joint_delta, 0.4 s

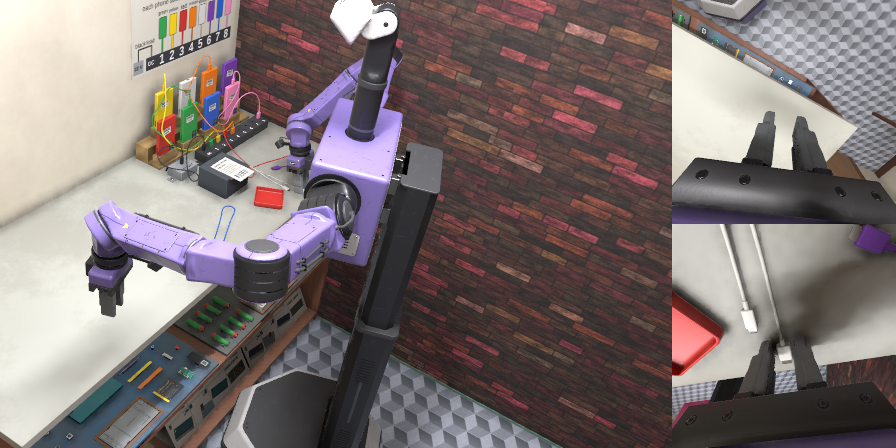R joints 23 108 107 125 69 58 23, 211 -441 16, -20 7 -98, -32 -95 0, 25. L joints 150 73 20 107 -52 -91 50, 451 420 200, 0 0 -100, 0 100 0, 24. Torso joints 823. Base. Camera 5 1332 1215, 3 -80 -59, -97 -17 18

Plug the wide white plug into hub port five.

R500500500500500501500475 B500500500
